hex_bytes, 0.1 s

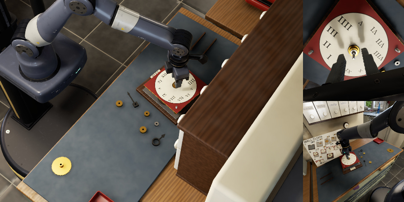R 110 1374 876, 0 100 1, 26 1 -97, 34. Base. Camera 1478, 1 87 50, 100 -1 0

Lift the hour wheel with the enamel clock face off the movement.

80080284D800800800AFB800800800
